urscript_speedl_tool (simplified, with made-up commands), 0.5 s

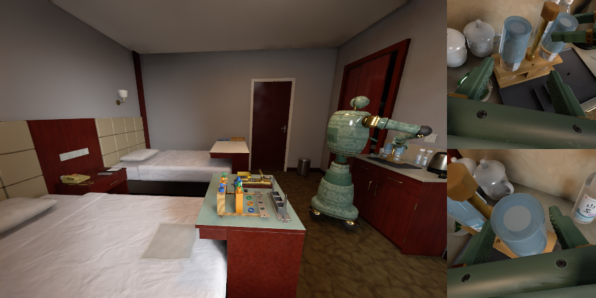R 1922 370 1578, 69 58 44, 54 0 -84, 71. L 1818 321 1762, 73 47 -50, -56 -1 -83, 71. Base. Camera 1342, 0 23 97, 100 1 0

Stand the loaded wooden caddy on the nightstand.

right: speedl(in_tool([0.088, -0.051, -0.089, -0.09, 0.00, 0.07]), a=5)
right: rq_move(91)
left: speedl(in_tool([0.128, -0.145, -0.036, 0.32, -0.03, -0.17]), a=5)
left: rq_move(90)
set_base([0.000, 0.000, 0.000])
